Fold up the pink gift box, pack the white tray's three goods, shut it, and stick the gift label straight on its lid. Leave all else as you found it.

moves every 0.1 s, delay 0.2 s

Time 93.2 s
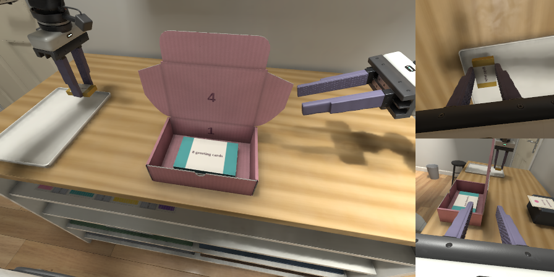C547 R547556329407534515516500599050e629547248 L408578372486599502484500401044e399514299 E510548

L526494451e477494476
L526496451
L527497451
L529497452
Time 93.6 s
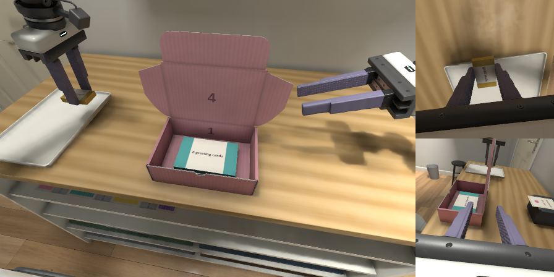C547 R547556329407534515516500599050e629547248 L418573353486599503483501401044e388509289 E510548

L532497455
L537498458499501499500
L542498464e511487505
L546499470e520482512
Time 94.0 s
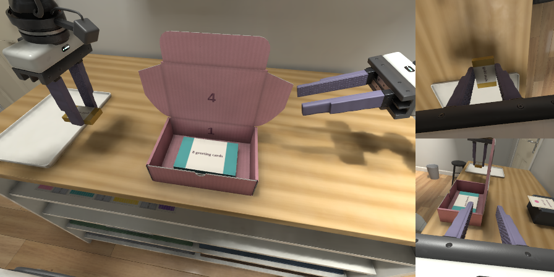C547 R547556329407534515516500599050e629547248 L431571333486599503483501401044e383509283 E510548

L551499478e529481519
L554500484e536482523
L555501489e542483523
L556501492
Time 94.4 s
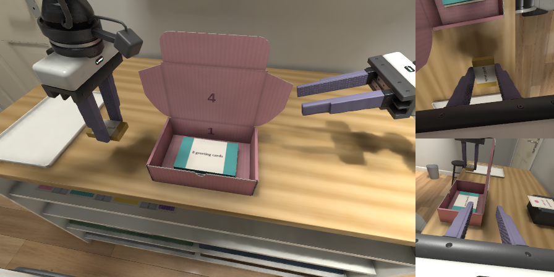C547 R547556329407535515516500599050e629547248 L452570321486599503482501402044e391502287 E510548

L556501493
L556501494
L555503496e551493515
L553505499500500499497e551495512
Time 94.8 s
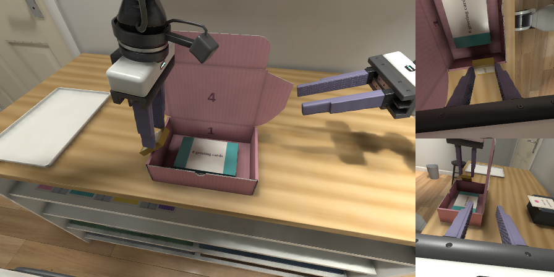C547 R547556329407535515516500599050e629547248 L476570318486599502483500402042e410495297 E510548

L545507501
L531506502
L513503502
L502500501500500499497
